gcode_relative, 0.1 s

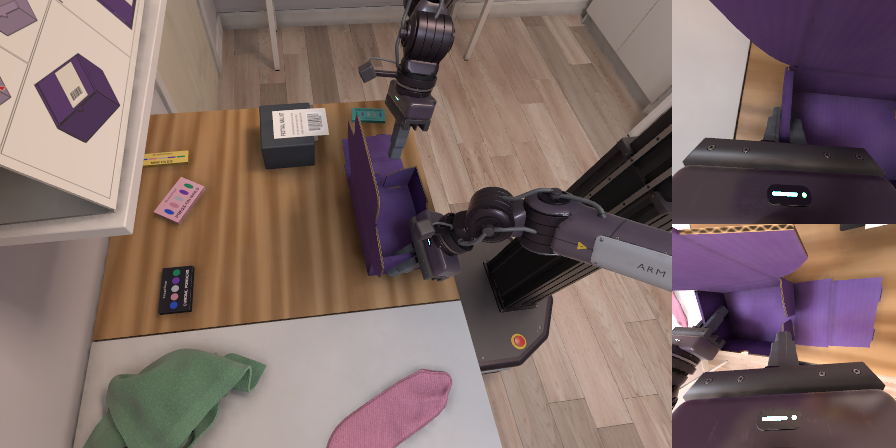R 373 -121 103, 16 35 -92, 5 -94 -35, 0. L 404 84 24, 57 1 -82, 3 -100 1, 9. Base. Camera 569 315 668, -9 -46 -88, -99 13 4

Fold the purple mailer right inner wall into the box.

T1 G91 G1 X1.1 Y-21.8 Z-0.6 A1.9 B1.1 C0.4 S0.2
T2 G91 G1 X-0.1 Y-0.5 Z1.0 A0.0 B0.0 C0.0 S0.0
